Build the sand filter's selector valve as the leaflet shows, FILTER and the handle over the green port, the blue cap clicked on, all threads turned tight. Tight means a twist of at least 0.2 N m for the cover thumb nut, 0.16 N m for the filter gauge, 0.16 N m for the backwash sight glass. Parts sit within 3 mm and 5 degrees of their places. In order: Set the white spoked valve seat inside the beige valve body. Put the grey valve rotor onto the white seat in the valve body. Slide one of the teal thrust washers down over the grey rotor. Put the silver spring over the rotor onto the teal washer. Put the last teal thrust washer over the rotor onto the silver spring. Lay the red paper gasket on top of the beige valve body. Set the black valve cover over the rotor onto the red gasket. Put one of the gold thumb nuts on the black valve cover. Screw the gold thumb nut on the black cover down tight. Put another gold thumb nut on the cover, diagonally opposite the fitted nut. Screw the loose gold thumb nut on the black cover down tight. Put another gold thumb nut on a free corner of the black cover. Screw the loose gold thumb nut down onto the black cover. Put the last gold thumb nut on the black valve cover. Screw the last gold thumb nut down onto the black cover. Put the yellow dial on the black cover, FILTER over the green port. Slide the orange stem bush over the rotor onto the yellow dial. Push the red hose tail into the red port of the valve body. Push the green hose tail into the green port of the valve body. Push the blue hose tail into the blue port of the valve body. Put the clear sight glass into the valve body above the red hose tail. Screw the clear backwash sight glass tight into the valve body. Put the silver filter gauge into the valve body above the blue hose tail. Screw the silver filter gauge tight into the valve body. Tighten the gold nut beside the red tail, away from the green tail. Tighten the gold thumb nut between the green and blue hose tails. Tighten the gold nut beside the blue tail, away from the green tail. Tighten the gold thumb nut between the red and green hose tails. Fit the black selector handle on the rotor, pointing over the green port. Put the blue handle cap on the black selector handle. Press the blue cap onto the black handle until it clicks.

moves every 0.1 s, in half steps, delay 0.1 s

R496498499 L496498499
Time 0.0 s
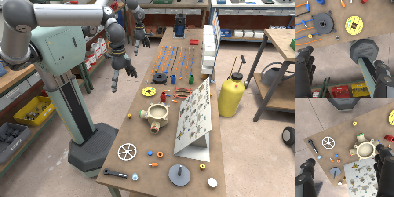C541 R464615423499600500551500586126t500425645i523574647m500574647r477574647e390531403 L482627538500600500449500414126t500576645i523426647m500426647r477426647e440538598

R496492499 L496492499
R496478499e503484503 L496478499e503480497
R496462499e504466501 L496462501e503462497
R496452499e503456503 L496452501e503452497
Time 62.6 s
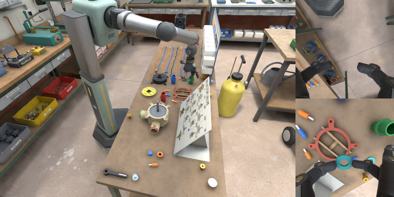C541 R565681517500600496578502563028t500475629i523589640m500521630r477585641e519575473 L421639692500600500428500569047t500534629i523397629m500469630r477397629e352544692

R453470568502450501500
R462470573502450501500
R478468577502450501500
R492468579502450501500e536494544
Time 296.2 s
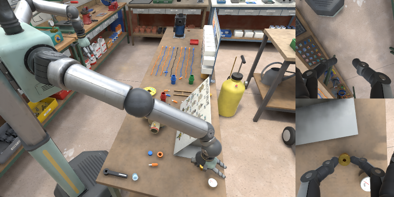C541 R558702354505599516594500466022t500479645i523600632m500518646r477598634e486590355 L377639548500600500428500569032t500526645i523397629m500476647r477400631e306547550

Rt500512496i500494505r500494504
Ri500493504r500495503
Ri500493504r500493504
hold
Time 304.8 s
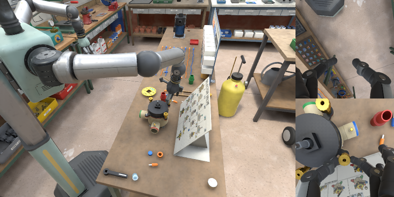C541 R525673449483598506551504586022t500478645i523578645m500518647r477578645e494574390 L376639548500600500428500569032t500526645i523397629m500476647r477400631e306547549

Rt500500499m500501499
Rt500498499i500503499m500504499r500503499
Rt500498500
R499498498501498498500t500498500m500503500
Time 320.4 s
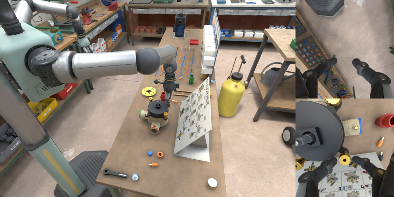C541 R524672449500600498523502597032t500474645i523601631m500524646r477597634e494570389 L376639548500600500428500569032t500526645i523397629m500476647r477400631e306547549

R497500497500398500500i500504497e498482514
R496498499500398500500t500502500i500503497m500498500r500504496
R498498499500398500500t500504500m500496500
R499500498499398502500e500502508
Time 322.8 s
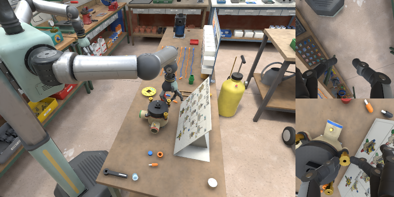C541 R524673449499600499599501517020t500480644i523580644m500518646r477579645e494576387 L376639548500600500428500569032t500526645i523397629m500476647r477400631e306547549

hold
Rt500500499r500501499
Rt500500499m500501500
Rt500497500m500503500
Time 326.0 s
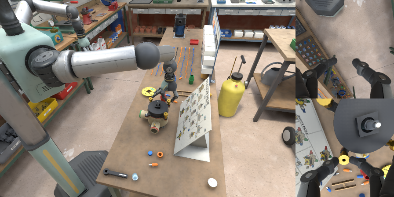C541 R524672449500600498414501551019t500479644i523599632m500516645r477601631e494567390 L376639548500600500428500569032t500526645i523397629m500476647r477400631e305548549

R496498499500608500500i500494505r500494505
R496498499501606498500i500493504r500496503
R496498499501606498500i500493505e500514500
R496498499500606500500
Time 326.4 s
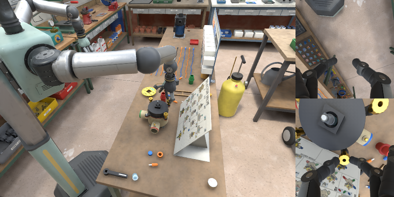C541 R524673449500600498477502597018t500480644i523592638m500516645r477591639e494570389 L377639548500600500428500569032t500526645i523397629m500476647r477400631e306547550

R496498499500606500500i500493504
R496498499500606500500i500496502r500499501e501514504
R496498499501608498500e502498507
R496498501501606498500t500519492i500498501m500472486
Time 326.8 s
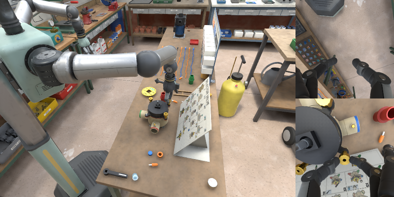C541 R524673449499600498553502585018t500481644i523584642m500517645r477589640e494573388 L377639548500600500428500569032t500526645i523397629m500476647r477400631e306547549

R496498501500606500500i500496502
R498498501502604501500t500516494i500497502m500476489
R498494501502572499500t500507498i500499500m500489497e500504500
R498492501501532498500t500499500i500503499m500500501
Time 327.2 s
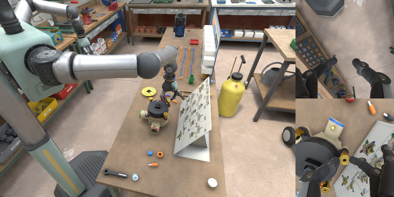C541 R524673449499600498597501523019t500481644i523582644m500517645r477588640e494575388 L377639548500600500428500569032t500526645i523397629m500476647r477400631e306547550

R498492501m500501500
Ri500502499
Rt500499500m500500499
Rt500498500i500500499m500502500
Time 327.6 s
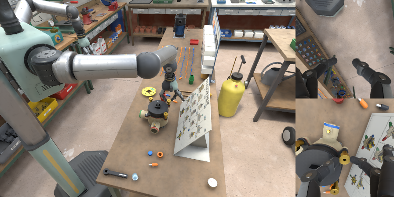C541 R524672449500600498600500509022t500479644i523585643m500519646r477588640e494574388 L376639548500600500428500569032t500526645i523397629m500476647r477400631e306547550

Rt500496500m500503500
Rt500497500i500501500
Rt500497500i500509495m500503500r500506495
R497498497i500512492m500503500r500507495
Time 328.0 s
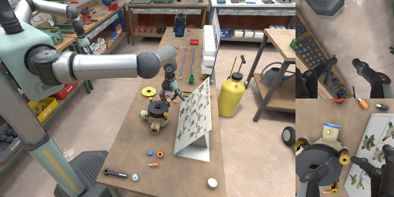C541 R524672449500600498600500509027t500476645i523585642m500521646r477588640e494574388 L376639548500600500428500569032t500526645i523397629m500476647r477400631e306547550

Ri500512491r500508494
R499498498t500499500r500510492
Ri500508494
R499498498
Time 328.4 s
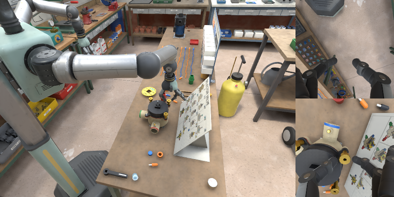C541 R524672449500600498600500509031t500475645i523595636m500524646r477597634e494574387 L376639548500600500428500569032t500526645i523397629m500476647r477400631e306547550

R499498498500484500500i500507494r500503497
R499498498500444500500
R496498499499408502500i500502498
R496498499499394502500
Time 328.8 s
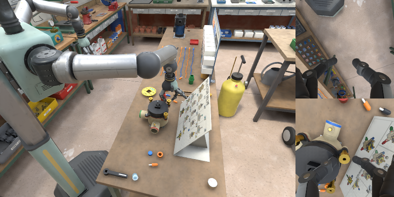C541 R524672449500600498596501527032t500474645i523602630m500524646r477602630e494574387 L376639548500600500428500569032t500526645i523397629m500476647r477400631e306547550

R498498499500394500500e499482512
R498500499502392501500
R497500497500392500500
R497502497500392500500
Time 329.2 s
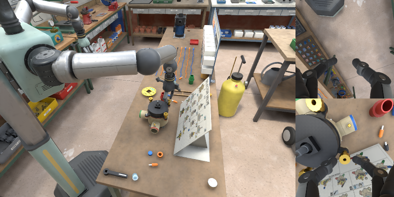C541 R524672449499600499548501588032t500474645i523602629m500524646r477602629e494571388 L376639548500600500428500569032t500526645i523397629m500476647r477400631e306547550

R498502499500394500500e498486514
R499502498500394500500
R499498498500392500500t500502500m500498500
R498496499499392502500t500504500m500496500
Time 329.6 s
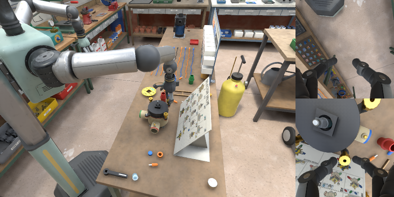C541 R524673449500600499471501596032t500474645i523602629m500524646r477603629e494568389 L376640548500600500428500569032t500526645i523397629m500476647r477400631e305548549

R496498499499394502500
R499498498500392500500t500504500m500496500
R499498498500408500500t500501500m500499500e501506502
R498498499500450500500t500506498i500498502m500491497r500498502
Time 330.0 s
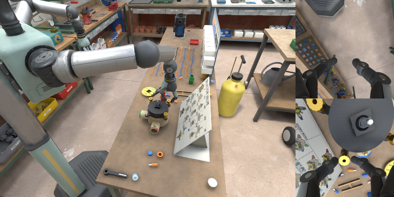C541 R524672449499600498411500545025t500478645i523602629m500520646r477603629e494565391 L376639548500600500428500569032t500526645i523397629m500476647r477400631e305548549

R499500498502504501500t500513495i500494505m500480492r500495504
R498500499500562500500t500520491m500471486r500494505
R498498499500604500500i500494505r500494505
R498498499501620498500t500519493i500494505m500472487r500494505e500514500
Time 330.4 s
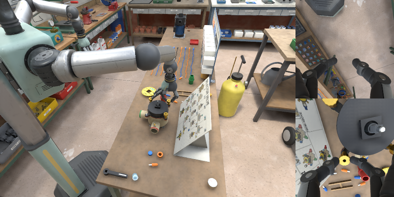C541 R524672449499600498410500544020t500480644i523598633m500518645r477599632e494567390 L376639548500600500428500569032t500526645i523397629m500476647r477400631e306547550

R498498499501620498500t500519493i500493505r500494505
R498498499500620500500i500493505r500493505
R499500498500618500500r500493504e499520502
R501500498500618500500i500495503r500493504
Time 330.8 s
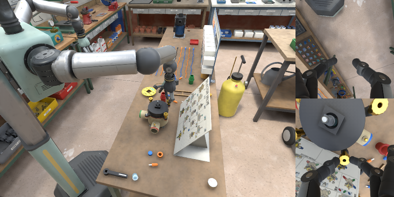C541 R523672449499600499478501598018t500481644i523591639m500517645r477592638e494571388 L376639548500600500428500569032t500526645i523397629m500476647r477400631e306547550

R499506496500620500500t500511496m500482492r500494504
R499506496500620500500m500483492r500493504e499506504
R497506495500618500500t500506498i500496502m500487494
R497506495500620500500t500504499i500496502m500490496r500497501e501510504
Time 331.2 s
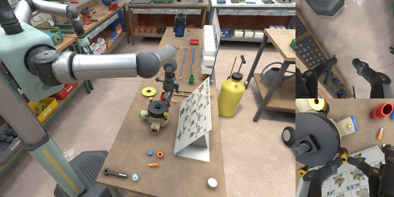C541 R524671449500600499561501579008t500486642i523586641m500513644r477585642e494573388 L376639548500600500428500569032t500526645i523397629m500476647r477400631e306547550

R497506495500602500500t500503499i500498501m500491496r500501499
R495502495500556500500t500498501i500506496m500497499r500509495
R495500495500518500500t500491502i500513491m500507501r500516490
Rt500487503i500516488m500511503r500516489
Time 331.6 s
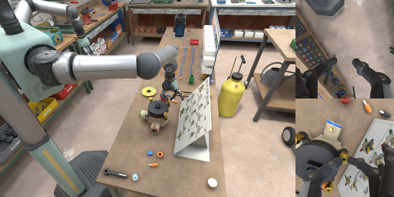C541 R524671449500600499598500522009t500487642i523584642m500513644r477583643e494575387 L376639548500600500428500569032t500526645i523397629m500476647r477400631e306547549

Rt500486503i500513491m500513503r500513491
Rt500486503m500508502r500509493
Rt500494501i500505496
R498498499500484500500t500499500
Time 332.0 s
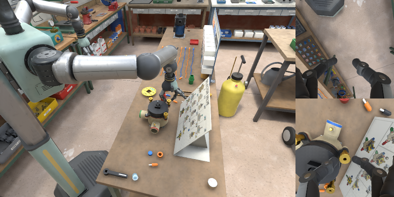C541 R524672449500600499598501520032t500475645i523601630m500524647r477600631e494575387 L376639548500600500428500569032t500526645i523397629m500476647r477400631e306547549

R498498501500444500500i500501499e502482515
R498498499500412500500i500502498e499470520 Le506496500
R498498499500400500500
R496498499500396500500
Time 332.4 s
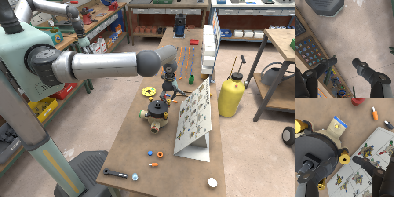C541 R524672449500600499584501554034t500473645i523601631m500525647r477603629e494571388 L377639548500600500428500569032t500526645i523397629m500476647r477400631e306547549

R498498499500398500500e498484516
R499502498499396502500
R499502498500398500500
R498500499500400500500
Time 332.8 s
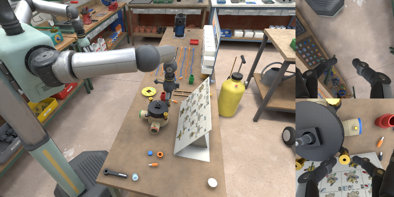C541 R524672449499600499522502597034t500473645i523601631m500525647r477603629e494568390 L376639548500600500428500569032t500526645i523397629m500476647r477400631e306547549

R497500497500398500500
R497500497500398500500t500502500i500502498m500497500
R499498498500398500500t500505500m500494500e500500508
R498498499500398500500
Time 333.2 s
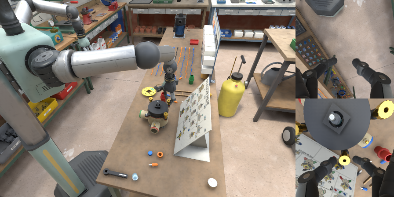C541 R524672449499600499449501586033t500473645i523601631m500524647r477603629e494565390 L376639548500600500428500569032t500526645i523397629m500476647r477400631e306547549

R499500498500398500500t500505500m500495500e500504506
R498498499500414500500t500502500m500499500
R499498498500452500500t500504499i500502498m500492498r500499501
R498498499500504500500t500511496i500499501m500481492r500496503
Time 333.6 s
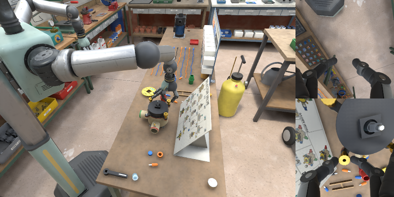C541 R524672449500600498405500531024t500478645i523600631m500519647r477603629e494565391 L376639548500600500428500569032t500526645i523397629m500476647r477400631e306547549

R498498499500562500500t500519492i500496503m500471485r500493506
R498498499500604500500t500520492i500494505m500471485r500493505
R498498499500618500500t500520492i500493505m500471486r500494505e502516499
R499496498501620498500i500493505r500494505
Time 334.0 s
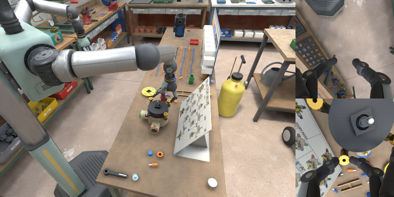C541 R524673449499600498422500562019t500479644i523596634m500516646r477597634e494568390 L376639548500600500428500569032t500526645i523397629m500476647r477400631e306547549

R498496499501620498500t500520492i500494504m500471486r500493504e500516500
R498498499500620500500t500519492i500494504r500493505
R498496499500620500500t500518493i500494503m500472487
R498496499500620500500i500495503m500473487r500493504e501514504
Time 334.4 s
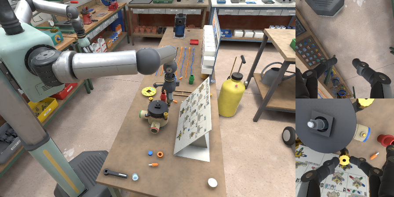C541 R524673449499600498499502600019t500480644i523589640m500516646r477589639e494571389 L376639548500600500428500569032t500526645i523397629m500476647r477400631e306547549

R498496499501620498500t500517493i500496502m500474487r500497502
R498496499501620498500i500495502m500475488e499504504
R498496499500618500500t500516494i500496502m500475489r500498501
R498496499500602500500t500510497i500499500m500485494r500498501e500504508
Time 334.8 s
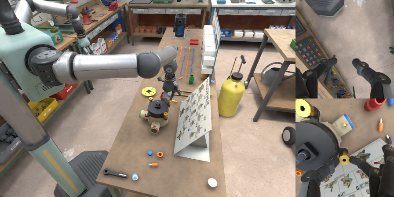C541 R524673449500600498577501563019t500480644i523583643m500517646r477586642e494574388 L377639548500600500428500569032t500526645i523397629m500476647r477400631e306547549

R496494499501556498500t500502499i500503499m500497499r500499500
R496490499501518498500t500499500m500501500
hold
Rt500499500
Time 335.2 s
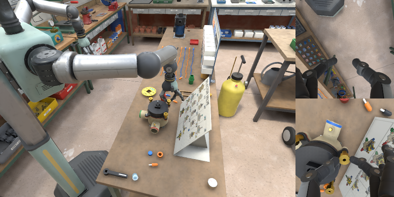C541 R524672449500600498598501520021t500479644i523584643m500518647r477584643e494574388 L377639548500600500428500569032t500526645i523397629m500476647r477400631e306547549

Rt500498500m500501500
Rt500496500m500504500
Rt500497500
Ri500501499r500502499
R499498498500496500500t500499500i500509494m500503500r500510494
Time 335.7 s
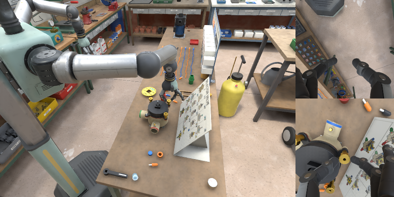C541 R524672449500600498598501521027t500476644i523584643m500521646r477584642e494574388 L376639548500600500428500569032t500526645i523397629m500476647r477400631e306547549

R499500498500462500500t500499500i500511492r500513491
R497500497500422500500t500498500i500513491m500502500r500512492
R496498499500402500500i500511492r500509493
R498498499500398500500i500508494r500507495e501484511
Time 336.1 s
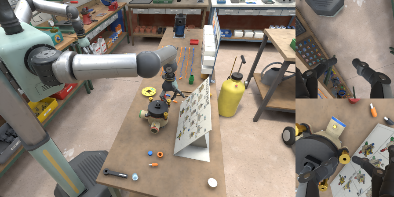C541 R524672449500600498588501547031t500475644i523594636m500524647r477595635e494573388 L376639548500600500428500569032t500526645i523397629m500476647r477400631e306547549

R499500498499396502500
R498500499499398502500i500502498r500502498
R498502499500398500500
R499502498502398501500r500502498e499484510
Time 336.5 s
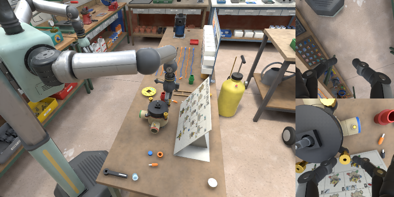C541 R524672449499600498531502595032t500474644i523602630m500524647r477601631e494570389 L376639548500600500428500569032t500526645i523397629m500476647r477400631e306547549

R499500498500398500500i500502498r500503497 Le501504502
R499498498500398500500i500502498m500499500r500502498
R497500497500398500500t500504500m500495500
R498496499500398500500
